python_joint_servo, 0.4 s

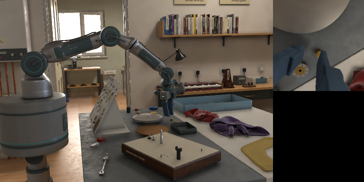R joints -4 66 63 8 44 43, 765 70 50, 12 10 -99, 69 70 16, 27. Torso joints 252. Base. Camera 304 -1512 460, 16 97 -16, 99 -17 -3
arm.servo_j([-0.063, 1.158, 1.098, 0.142, 0.762, 0.744])
arm.gripper.move(0.027)
torso.move(0.252)
base.move(0.000, 0.000, 0.000)

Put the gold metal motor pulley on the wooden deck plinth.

arm.servo_j([-0.069, 1.235, 0.991, 0.147, 0.793, 0.751])
